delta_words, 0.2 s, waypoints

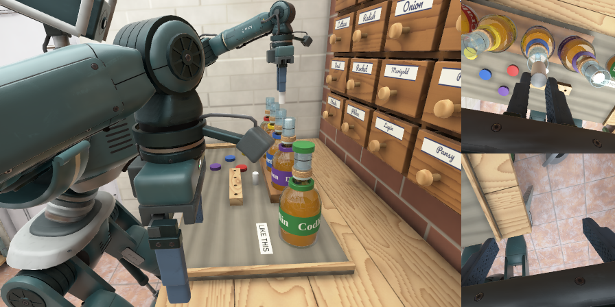R -62 209 228, 0 100 0, 0 0 -100, 110. L 158 109 809, 1 100 0, 2 0 -100, 20. Base. Camera 443, -2 38 93, 100 5 0

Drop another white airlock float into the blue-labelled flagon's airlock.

R right 0 L left 2 down 21 close 2 B500500500
